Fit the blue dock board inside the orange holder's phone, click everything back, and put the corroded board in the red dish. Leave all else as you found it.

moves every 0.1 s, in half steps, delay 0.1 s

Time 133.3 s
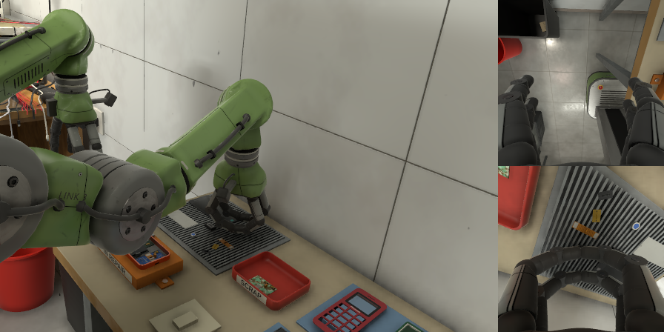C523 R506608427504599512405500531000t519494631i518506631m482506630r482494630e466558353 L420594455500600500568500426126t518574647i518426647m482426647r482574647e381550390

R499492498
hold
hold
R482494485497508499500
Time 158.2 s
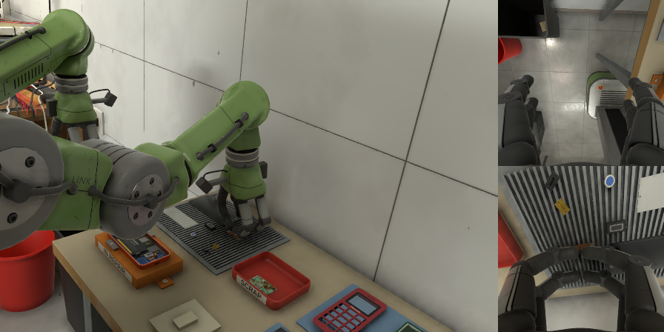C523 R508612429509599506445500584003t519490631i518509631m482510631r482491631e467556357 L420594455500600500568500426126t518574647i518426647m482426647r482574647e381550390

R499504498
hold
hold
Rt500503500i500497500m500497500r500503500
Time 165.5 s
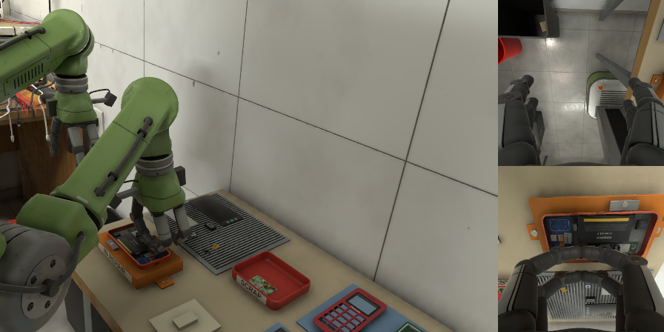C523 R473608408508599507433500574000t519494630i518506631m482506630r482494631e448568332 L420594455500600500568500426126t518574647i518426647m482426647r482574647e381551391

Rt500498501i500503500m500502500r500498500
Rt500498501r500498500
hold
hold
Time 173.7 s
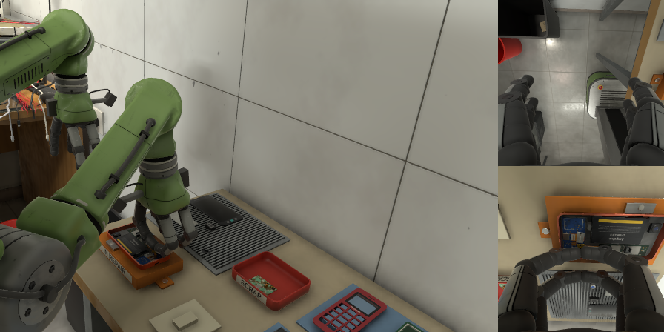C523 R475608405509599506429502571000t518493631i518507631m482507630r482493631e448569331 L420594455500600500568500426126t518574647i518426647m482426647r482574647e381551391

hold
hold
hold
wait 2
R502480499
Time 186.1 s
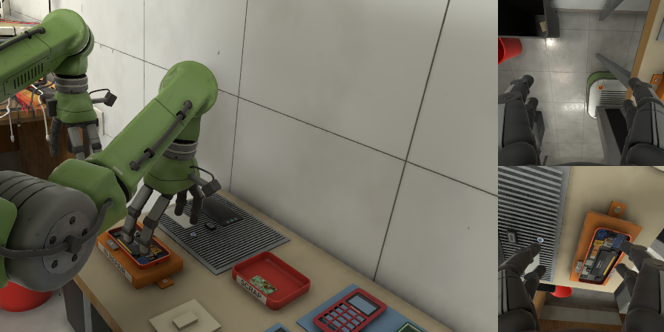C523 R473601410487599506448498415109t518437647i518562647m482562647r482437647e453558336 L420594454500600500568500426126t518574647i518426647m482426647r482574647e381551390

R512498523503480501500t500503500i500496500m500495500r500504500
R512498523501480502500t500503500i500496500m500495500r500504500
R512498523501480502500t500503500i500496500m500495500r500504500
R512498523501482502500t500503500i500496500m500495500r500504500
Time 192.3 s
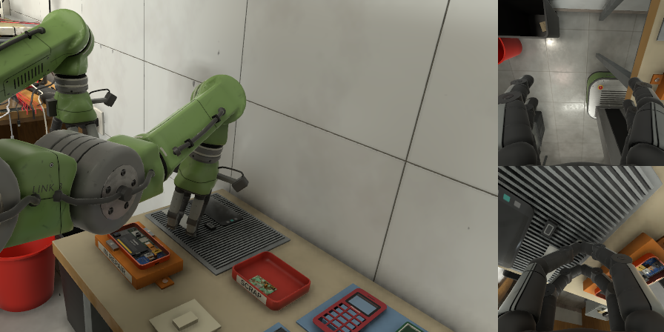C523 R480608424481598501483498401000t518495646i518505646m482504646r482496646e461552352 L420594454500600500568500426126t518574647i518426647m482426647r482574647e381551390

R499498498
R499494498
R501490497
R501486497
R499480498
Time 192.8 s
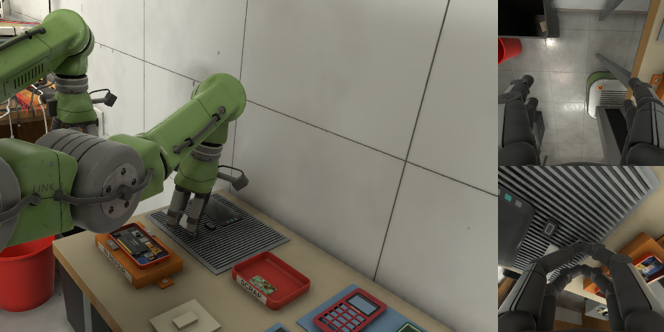C523 R480607424481598501483498401000t518495646i518505646m482504646r482496646e461552352 L420594455500600500568500426126t518574647i518426647m482426647r482574647e381551390

R499476498
R499474498
R499474498
R499484498
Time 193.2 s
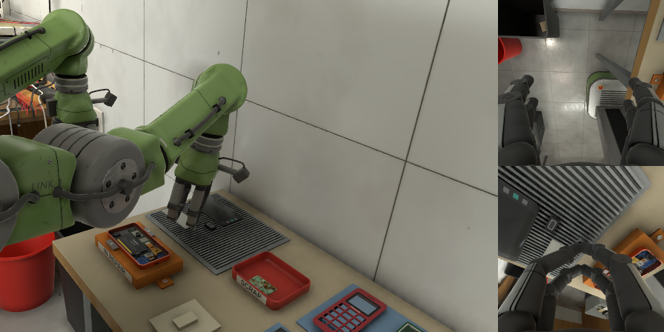C523 R480603424481598501483498401000t518495646i518505646m482504646r482496646e461550353 L420594455500600500568500426126t518574647i518426647m482426647r482574647e381551390

hold
hold
R493492479
R484486459
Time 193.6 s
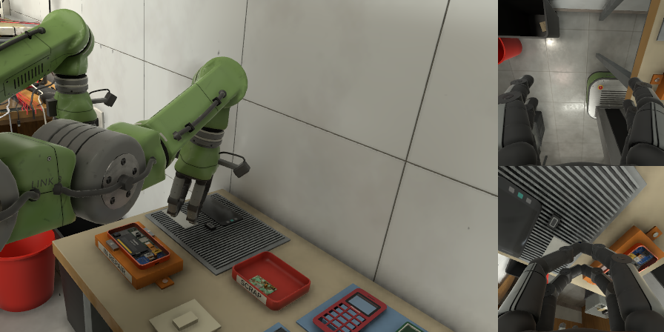C523 R480601424481598501483498401000t518495646i518505646m482504646r482496646e461549353 L420594455500600500568500426126t518574647i518426647m482426647r482574647e381551390

R473484435
R465484419
R461490412
R462498416
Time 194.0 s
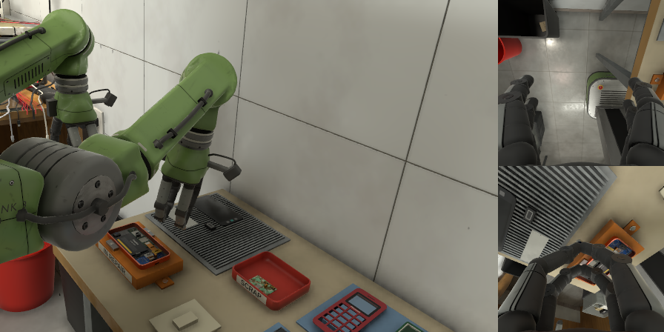C523 R476598414482598502483499401000t518495646i518505646m482504646r482496646e456552342 L420594455500600500568500426126t518574647i518426647m482426647r482574647e381551390

R473518442
R488532470
R496526489
R499510498
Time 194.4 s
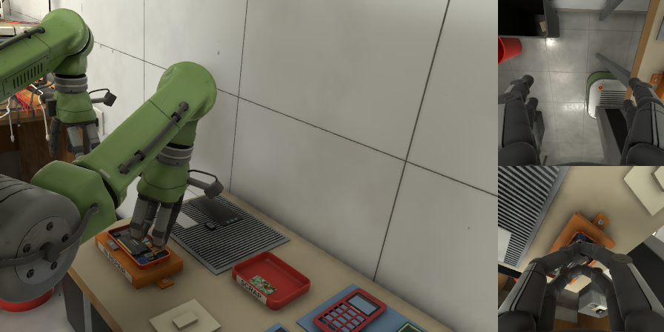C523 R470601400482598502483499401000t518495646i518505646m482504646r482496646e451556330 L420594454500600500568500426126t518574647i518426647m482426647r482574647e381551391

hold
hold
R499498496
hold
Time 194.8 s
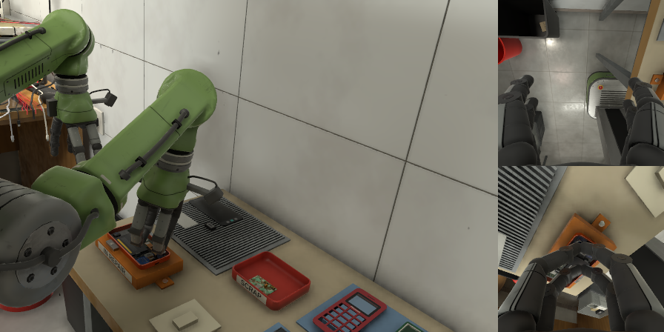C523 R470602400481598501483498401000t518495646i518505646m482504646r482496646e451557330 L420594455500600500568500426126t518574647i518426647m482426647r482574647e381551390

R499500498
R500502500
R499504498
R499506498
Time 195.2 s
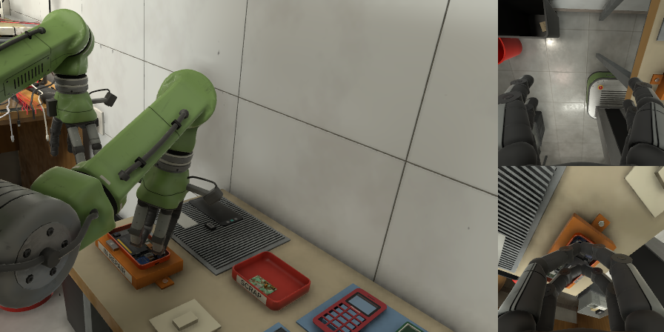C523 R470603400481598501483498401000t518495646i518505646m482504646r482496646e451557330 L420594455500600500568500426126t518574647i518426647m482426647r482574647e381551391

R499506498
R499504498
R499506498
R499508498
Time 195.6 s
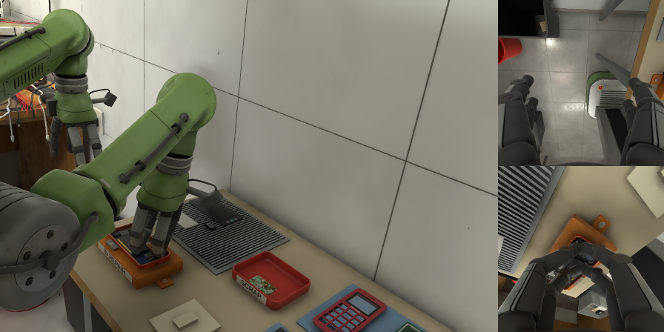C523 R470604400481598501483498401000t518495646i518505646m482504646r482496646e451557330 L420594454500600500568500426126t518574647i518426647m482426647r482574647e381551390

R499508498
R499510498
hold
hold
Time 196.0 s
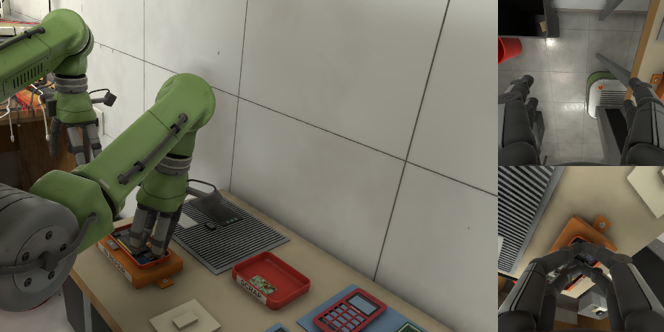C523 R470604400482598501483498401000t518495646i518505646m482504646r482496646e451558330 L420594454500600500568500426126t518574647i518426647m482426647r482574647e381551391

R499506498
R499502498
R499500498
R499498498t500534474m500453458r500546459
R499496498t500527482i500462471m500462471r500538472
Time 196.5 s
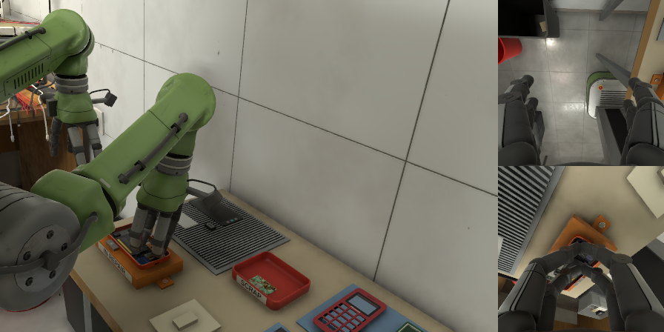C523 R470604400482598501483498401000t518495646i518505646m482504646r482496646e451557330 L420594455500600500568500426126t518574647i518426647m482426647r482574647e381551391

Rt500510494i500484491m500484491r500516491
Rt500497500i500502500m500503500r500497500
Rt500495501i500505501m500505501r500495501
hold
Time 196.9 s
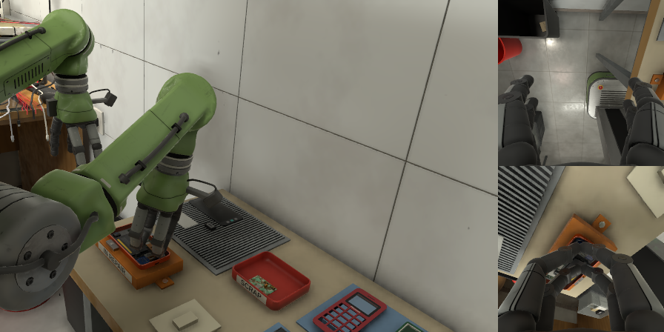C523 R470603400481598501483498401000t518493646i518506646m482507646r482493646e451557330 L420594455500600500568500426126t518574647i518426647m482426647r482574647e381551390

Ri500503500
Ri500503500m500501500
Rr500499500
hold
Ri500503501
Rt500498500
hold
R501496497
R502480499500502500500t501498501
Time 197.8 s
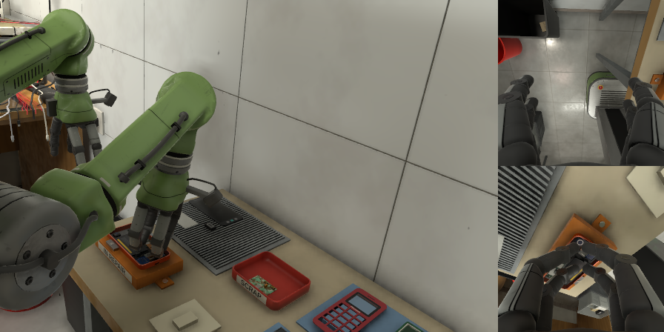C523 R470603400481598501483498401002t518490646i518509646m482509647r482490647e451557330 L420594455500600500568500426126t518574647i518426647m482426647r482574647e381551391

R505464507500506500500i500503502
R520468538497520499500t500501500i500500501
R538486572494538496500t500501500i500499500m500501500
R548502594492550494500
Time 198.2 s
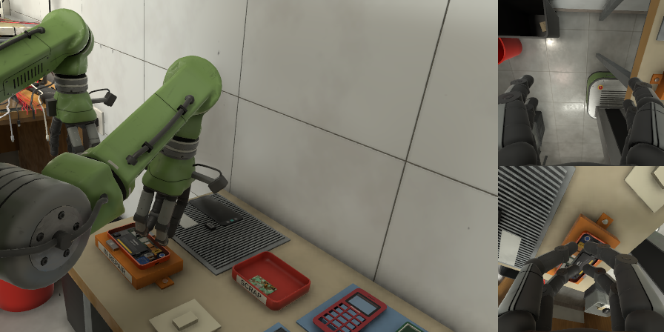C523 R473598405482598501473497404006t519489647i518512648m482510647r482490647e453554333 L420594454500600500568500426126t518574647i518426647m482426647r482574647e381551391

R552508600493554492500i500499499e536472591 Le501502502
R554510600493554492500
R549508591495550491500
R540506573497540492500
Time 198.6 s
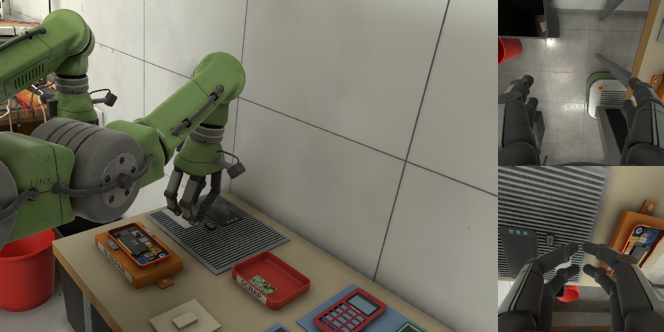C523 R484600426487599500440492421004t519490647i518510647m482510647r482490647e461549353 L420594455500600500567500426126t518574647i518426647m482426647r482574647e381551391

R529504551498530494500
R516502526501516497500
hold
R499500498502502499500
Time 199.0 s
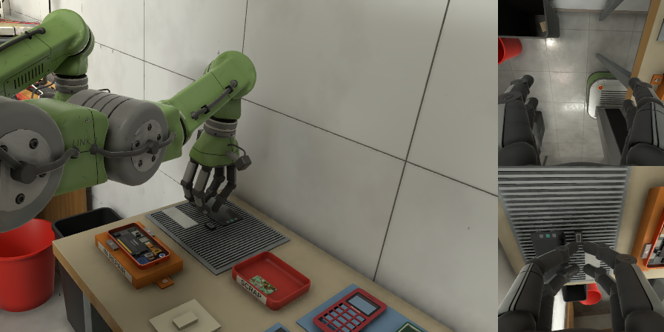C523 R489601435490599500427492433004t519490647i518510647m482510647r482490647e465543364 L420594455500600500568500426126t518574647i518426647m482426647r482574647e381551390

hold
hold
R501520497
R504538499
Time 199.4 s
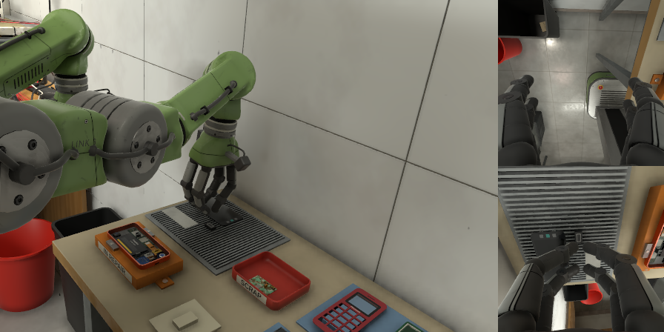C523 R489601435490600500426493433004t519490647i518510647m482510647r482490647e465544364 L420594455500600500568500426126t518574647i518426647m482426647r482574647e381551390

R504534499
R502516499
R499508496
R499504496
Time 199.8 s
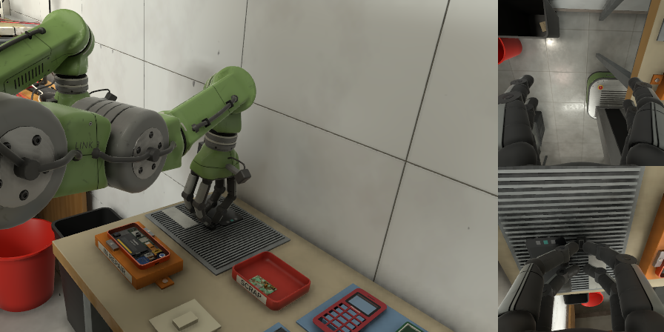C523 R490608435490599500426493433004t519490647i518510647m482510647r482490647e466546364 L420594455500600500568500426126t518574647i518426647m482426647r482574647e381551390

hold
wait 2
Rt500505500i500495500m500494500r500505500
hold
Rt500505500i500495500r500505500
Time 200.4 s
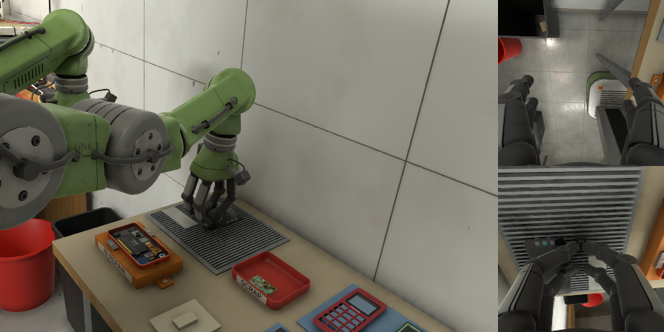C523 R490608435490600500426493433003t519491647i518510647m482510647r482491647e465546364 L420594455500600500568500426126t518574647i518426647m482426647r482574647e381551390

R499500496t500504497i500493496m500493496r500507496
Rt500512493i500480489m500481489r500520489
Rt500523487i500467479m500467479r500533479
Rt500525485i500465477m500466477r500534477
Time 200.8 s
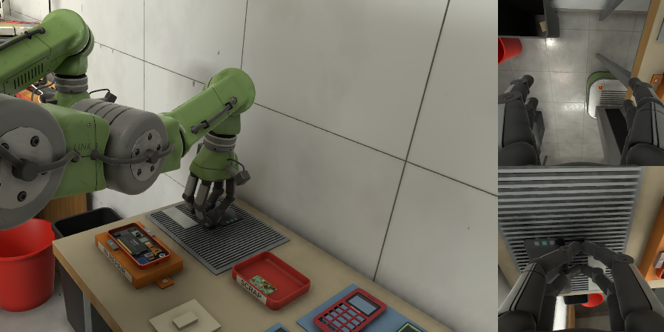C523 R490608435490600500426493433000t519494646i518507647m482505646r482494646e465546364 L420594455500600500568500426126t518574647i518426647m482426647r482574647e381551390

hold
hold
hold
R499498498
R499496498
